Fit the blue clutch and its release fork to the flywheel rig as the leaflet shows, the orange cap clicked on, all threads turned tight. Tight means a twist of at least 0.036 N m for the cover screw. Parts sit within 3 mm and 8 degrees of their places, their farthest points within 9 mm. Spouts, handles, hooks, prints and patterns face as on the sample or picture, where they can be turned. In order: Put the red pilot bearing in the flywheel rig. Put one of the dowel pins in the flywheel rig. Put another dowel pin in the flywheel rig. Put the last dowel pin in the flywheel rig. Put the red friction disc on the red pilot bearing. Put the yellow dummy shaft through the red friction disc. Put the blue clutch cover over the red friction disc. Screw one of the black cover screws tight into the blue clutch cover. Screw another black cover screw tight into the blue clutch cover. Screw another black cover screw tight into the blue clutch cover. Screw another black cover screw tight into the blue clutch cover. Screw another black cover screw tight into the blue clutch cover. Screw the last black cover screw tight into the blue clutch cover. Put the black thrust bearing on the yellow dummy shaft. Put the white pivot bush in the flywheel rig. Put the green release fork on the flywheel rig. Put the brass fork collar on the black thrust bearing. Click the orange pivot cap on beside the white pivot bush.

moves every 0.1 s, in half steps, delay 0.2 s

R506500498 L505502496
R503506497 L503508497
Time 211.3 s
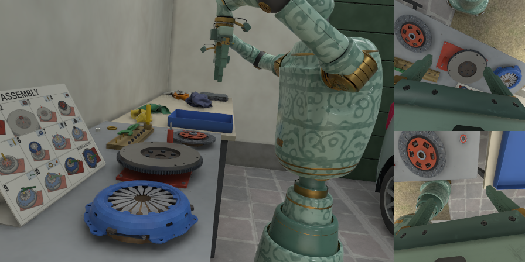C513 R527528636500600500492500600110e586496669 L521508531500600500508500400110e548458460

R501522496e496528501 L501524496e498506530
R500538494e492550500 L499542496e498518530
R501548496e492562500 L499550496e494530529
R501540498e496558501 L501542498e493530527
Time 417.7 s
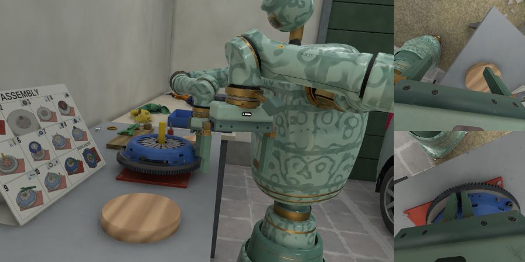C513 R507581497500600500471500404011e485527566 L521553392500600499403500476110e586507359

hold
R504500499499504498500
hold
hold
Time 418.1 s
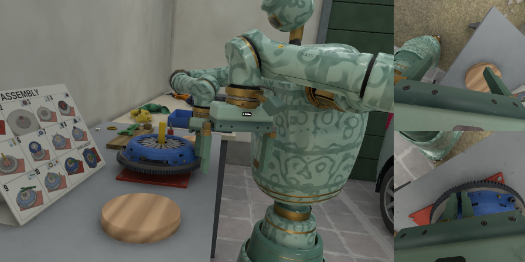C513 R507581497500600500465500406011e485527566 L521553392500600499403500476110e586507359

R504500499500500500510
R504500499500500500504
hold
hold
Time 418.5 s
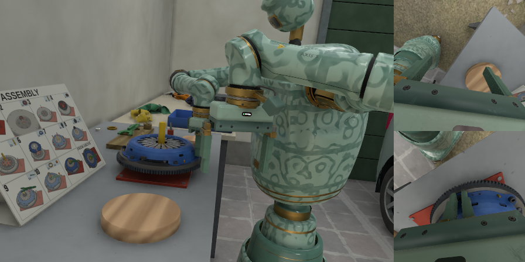C513 R507581497500600500464500407017e485527565 L521553392500600499403500476110e586507359

R500500500
R502494501
R504484501
R506472500
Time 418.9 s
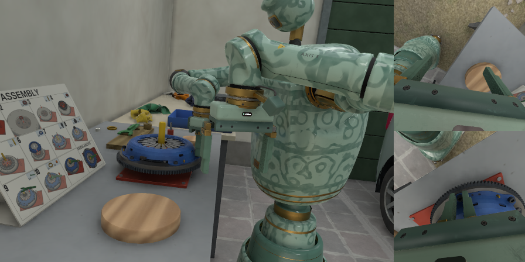C513 R507580497500600500464500407015e485526565 L521553392500600499403500476110e586507359

R506464498
R504458501
R502460501
R501470502
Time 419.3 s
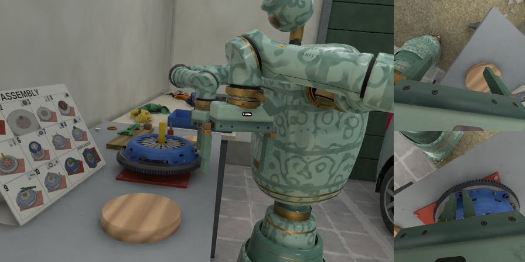C513 R508572497500600499464500407015e484519565 L521553392500600499403500476110e586507359

R500484500
R500494500
hold
hold
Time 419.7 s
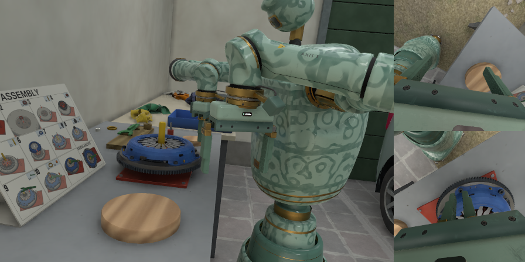C513 R508568497500600499464500407015e484515565 L521553392500600499403500476110e586507359

hold
B500498502
B499491508
B497481517
B496470527
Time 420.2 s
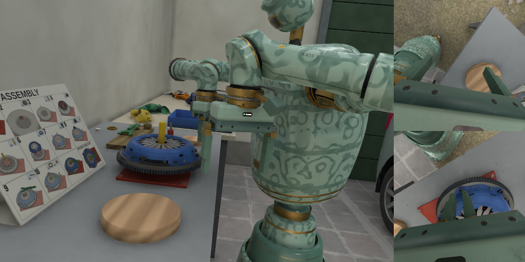C513 R508568497500600500465500406015e483515565 L522554392500600500403500475110e587507360

B495460535
B495453542
B494448546
B494444550
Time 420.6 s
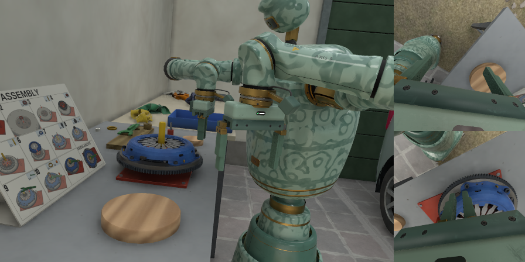C513 R507568505500600500474500403015e476515569 L531553402500600500406499466110e599507376

B494441552
B494441553
B494442551
B494446548
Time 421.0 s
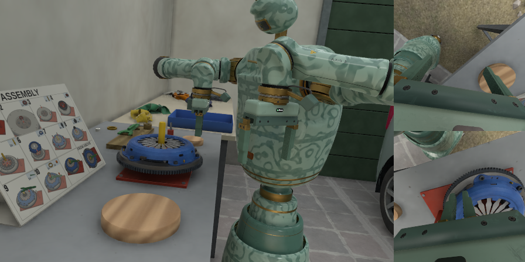C513 R504568516500600499489500401015e463515575 L543553417500600499412499452110e614507402

B494452543
B496460536
B497470527
B497480519
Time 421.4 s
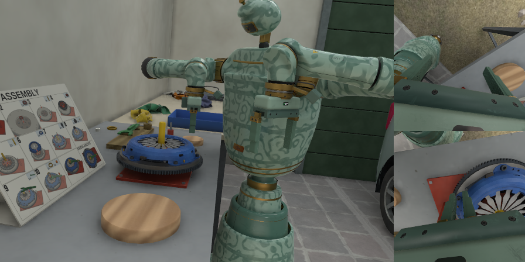C513 R498568526501600499501499400015e453515577 L549553433501600499419500442110e623508425

B498489509
hold
hold
hold
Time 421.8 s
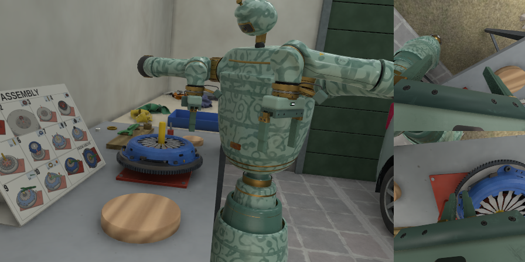C513 R498568528500600499505499400015e450515577 L553553437500600499421499439110e626508432

hold
hold
hold
hold
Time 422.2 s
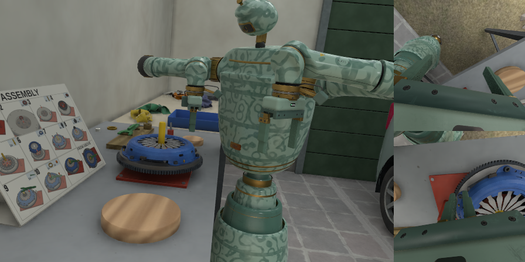C513 R499568527500600499505499400015e450515577 L553553437500600499421499439110e626508432

hold
hold
hold
R499490496500504500500 L501504496
R493476498500508500500
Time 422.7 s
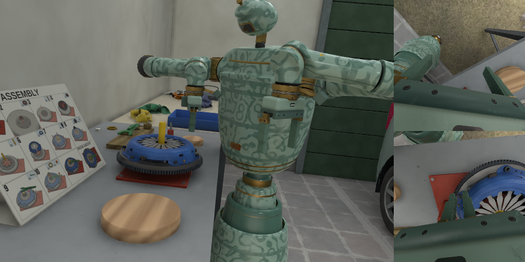C513 R499568527500600499505499400015e450515577 L553553437500600499421499439110e626508432

R474460503500516500500 L499504496
R450452506502524499538
R420462510502532499500
R400482513500534500500
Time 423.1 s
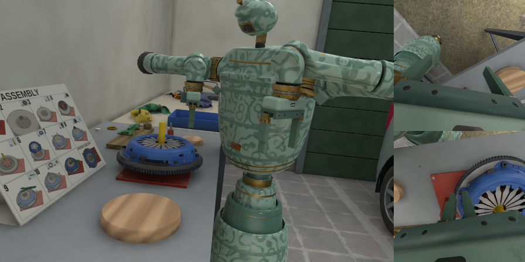C513 R495561528500600499496499400015e449508581 L553553436500600499421499439110e626508432

R391502518500532500500
R389514519500528500500
R390524516502526501500
R390528516502526501500
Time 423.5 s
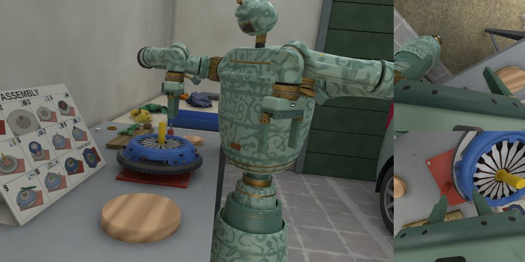C513 R475558532501600499473499404053e446507597 L553553437500600499421499439110e626508432

R392530516501526502500
R390530516500524500500
R390530516500524500500
R390530516501526502500
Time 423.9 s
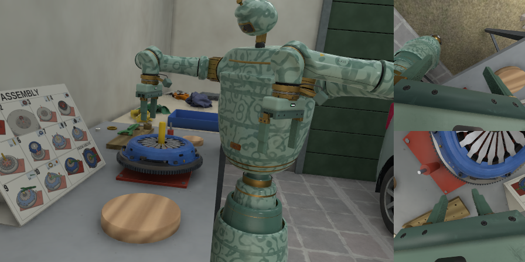C513 R452563537501600500456500410053e446512605 L553553437500600499421499439110e626508432

R390530516501526502500
R390530516501526502500
R390530516499526502500
R390532514499526502500
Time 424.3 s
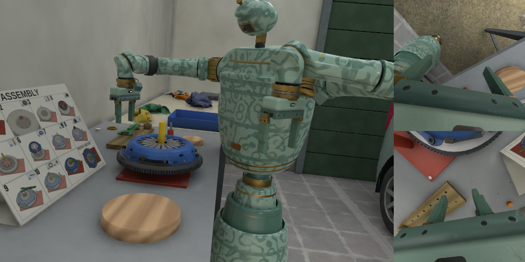C513 R429569542501600500440501420053e446516608 L553553437500600499421499439110e626508432

R390534514501524502500
R394536513501524502500
R401538511501524502500
R417540509501522502500
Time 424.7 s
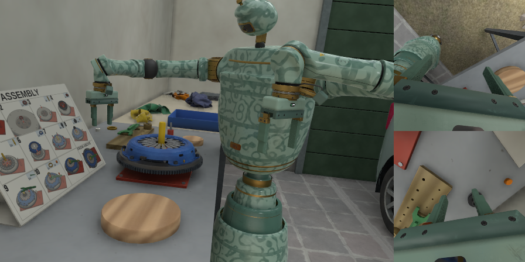C513 R407575546501600500426501432053e446519601 L553553437500600499421499439110e626508432

R447538504501514502500
R477532498501506502500
R495520495
hold
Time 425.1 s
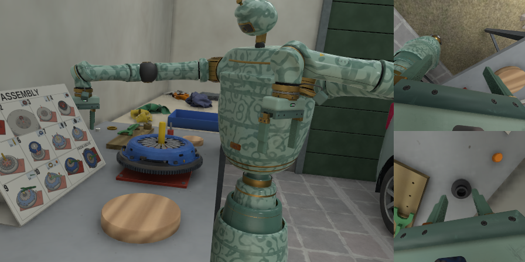C513 R393582549501600500418501443053e447523592 L553553436500600499421499439110e626508432

R498504494501500502500
hold
hold
hold
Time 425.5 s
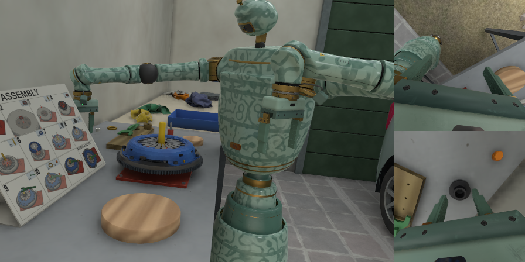C513 R392584549500600500418500443053e447523592 L553553437500600499421499439110e626508432

hold
R498502494
R498504492
hold
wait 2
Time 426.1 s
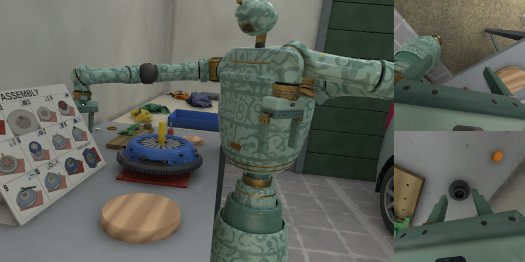C513 R392584548500600500418500443053e447523592 L553553437500600499421499439110e626508432

R497510503
R496518507
R494532510
R494542510498500501500
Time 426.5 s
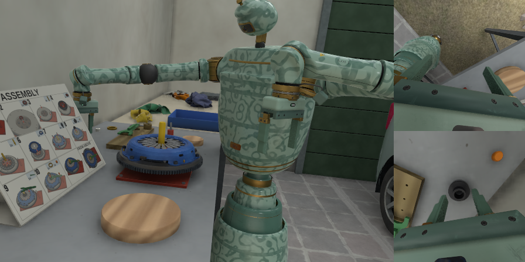C513 R392585550500600500418500443053e447524592 L553553436500600499421499439110e626508432

R495540505
R496530501
hold
R499508496
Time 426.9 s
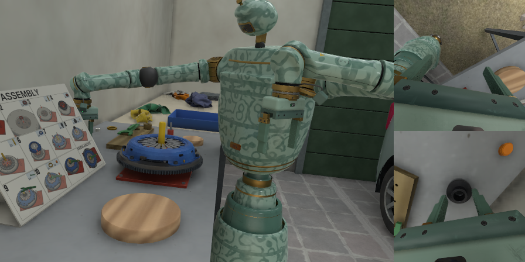C513 R391592551500600499418499443053e448527593 L553553437500600499421499439110e626508432

hold
hold
R499502496500500500460
R499502496500502500460
R499502498500502500462
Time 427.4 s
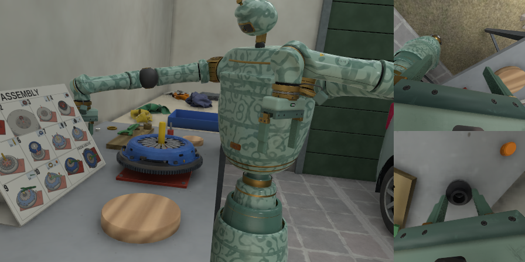C513 R391593551500600499418499443038e448528593 L553553437500600499421499439110e626508432

hold
hold
R499496496
R499490496
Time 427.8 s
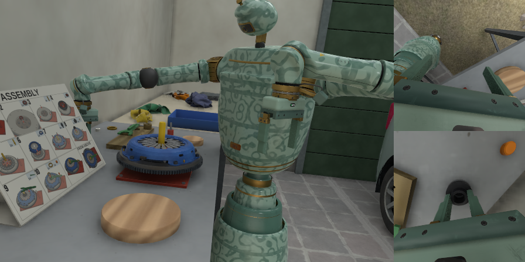C513 R391593551500600499417499444033e448528593 L553553437500600499421499439110e626508432

R499476496
R503462495
R513440488
R526424482501498498500
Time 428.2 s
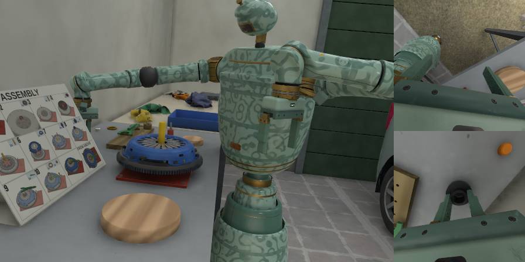C513 R392588551499600499417499444033e447526594 L553553437500600499421499439110e626508432

R546416471
R560422462502500499500
R574432454
R580444451e499464525
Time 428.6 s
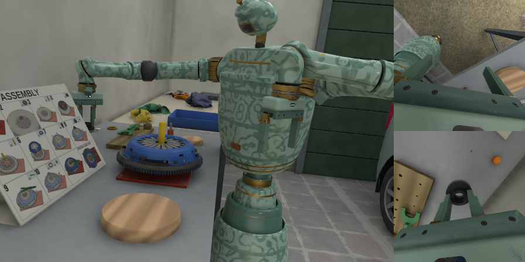C513 R400572546499600499418499443033e446518599 L553553437500600499421499439110e626508432

R585454447
R589460446
R592466443
R592468441
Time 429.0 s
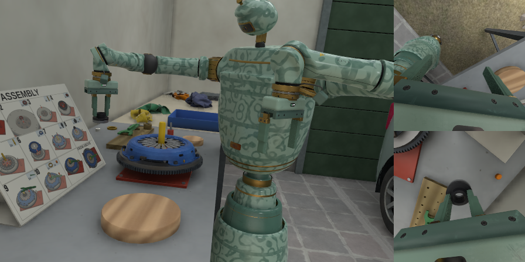C513 R417561536499600499418499443033e446512599 L553553437500600499421499439110e626508432

R592468441
R592468443
R592470443
R592470443
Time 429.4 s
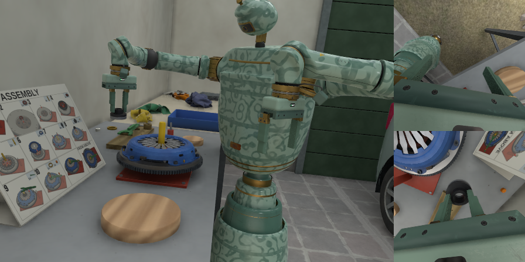C513 R436554525499600499418499443033e447506592 L553553437500600499421499439110e626508432

R592470443
R590470444
R590472442
R588476442
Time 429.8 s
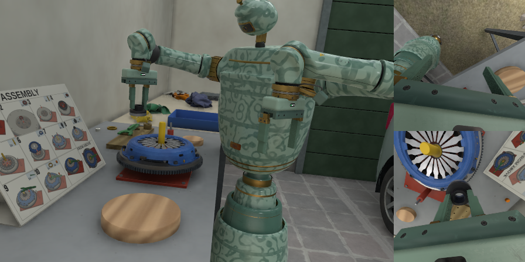C513 R456547513500600499418499443033e450499581 L553553437500600499421499439110e626508432

R583484448502500499500
R571494455
R541508470
R515520486
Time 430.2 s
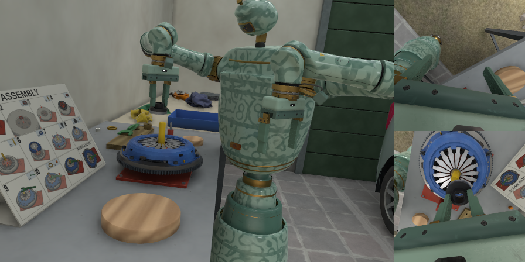C513 R473543503499600500418500443033e456493568 L553553436500600499421499439110e626508432

R501520496
hold
hold
hold
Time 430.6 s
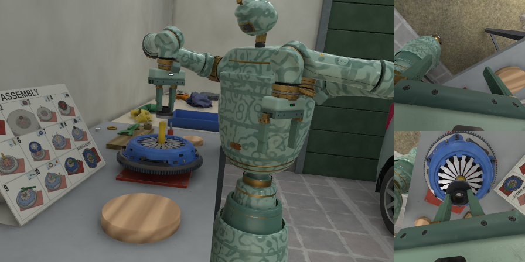C513 R475546502500600500418500443033e456495567 L553553437500600499421499439110e626508432

R493512496
R491522496
R493526496499498498500
R495524495
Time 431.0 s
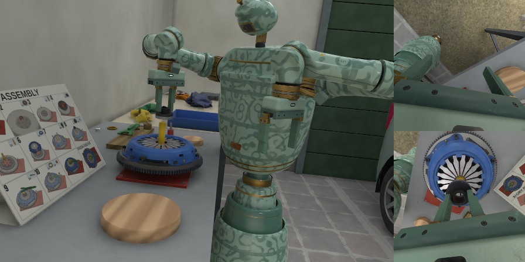C513 R474548502500600500418500443033e456496567 L553553437500600499421499439110e626508432

R496524495
R499524496
R499524496
R499528496
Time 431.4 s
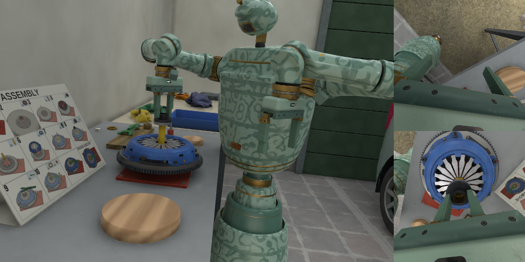C513 R474553502500600499418500443033e455500567 L553553437500600499421499439110e626508432

R499542496
R499554496
R499552496
R498540494
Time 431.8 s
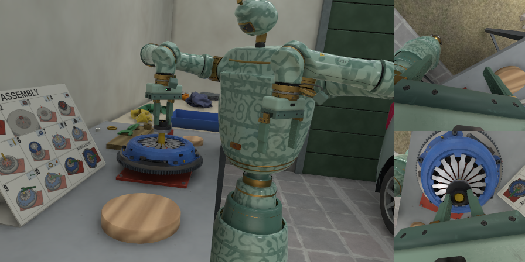C513 R474561502500600500418500443033e454505567 L553553437500600499421499439110e626508432

R499528496
R501520496
R499512496
hold
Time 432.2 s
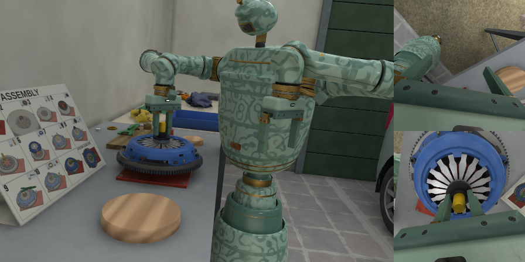C513 R474567502500600499418500443033e454509567 L553553437500600499421499439110e626508432

hold
R499504496502500499511
hold
hold
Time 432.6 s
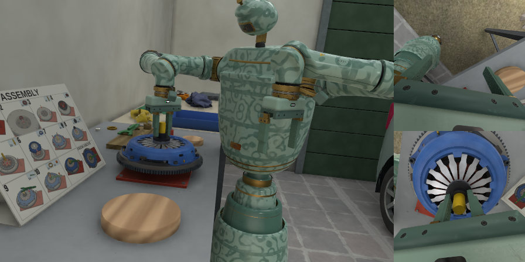C513 R474568502500600500418500443044e454510567 L553553437500600499421499439110e626508432

hold
R499496496
R499484496
R499460496
R499432496
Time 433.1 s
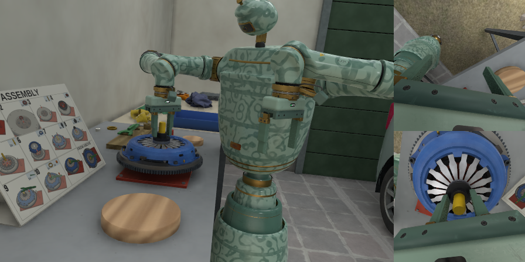C513 R474567502500600500418500443044e454509567 L553553437500600499421499439110e626508432

R493426504501510502500
R480442518501524504500
R466466534499534504500
R457488547499536502500
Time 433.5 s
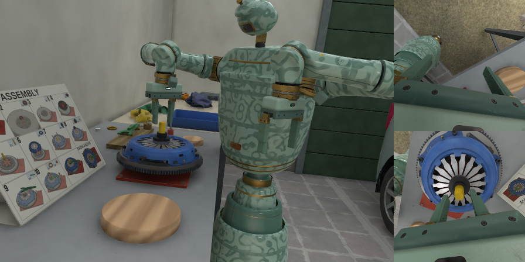C513 R473554503499600500415499447044e454498570 L553553436500600499421499439110e626508432

R452502557499538502496
R447512563501538504500
R444518566501538504500e477508596
R442522568499538504500
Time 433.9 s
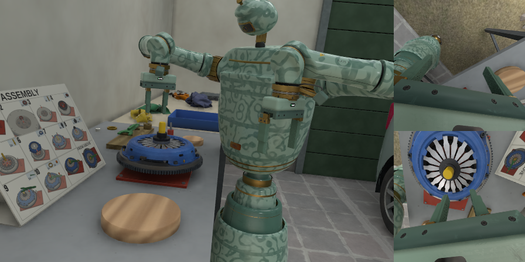C513 R464551514497600499404496471040e450495583 L553553437500600499421499439110e626508432

R441526572499538504500
R439524573497538505500
R439526573497538505500
R439528573499538504500
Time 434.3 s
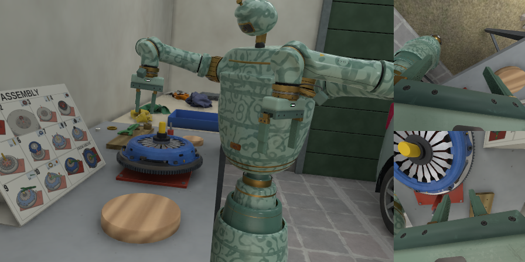C513 R452555530493600499400493499040e447498600 L553553437500600499421499439110e626508432

R437528574497538503500
R439528573497538503500
R438528575497538505500
R438528575497538505500
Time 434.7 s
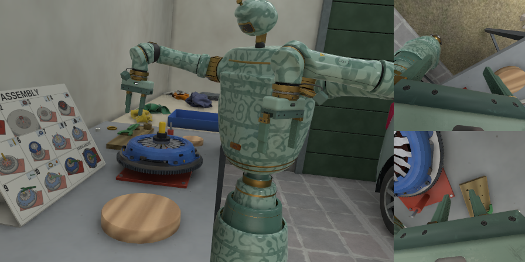C513 R439561546490599498404491526040e448501617 L553553436500600499421499439110e626508432

R439528573495538504500
R437528574495538504500
R437526574495538505500
R438526575495538505500
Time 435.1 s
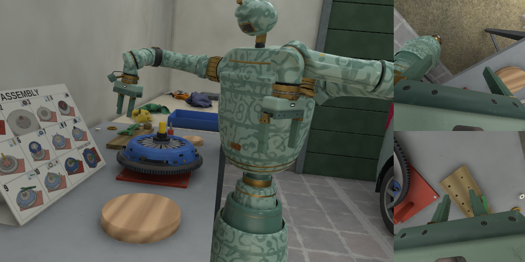C513 R427566563487599498415490552040e452506631 L553553436500600499421499439110e626508432

R440528575495538504500
R438528575495538504500
R437528574493538504500
R439526571493538504500
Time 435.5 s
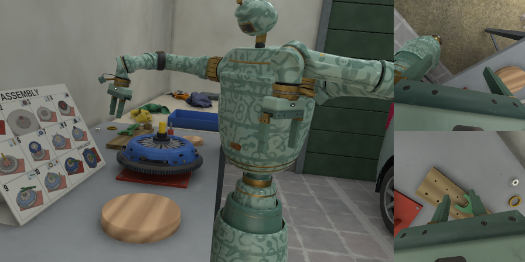C513 R414572579484599498433490574040e456510641 L553553437500600499421499439110e626508432

R441526572493538504500
R439526573493538504500
R439528571493538504500
R441530571493538504500
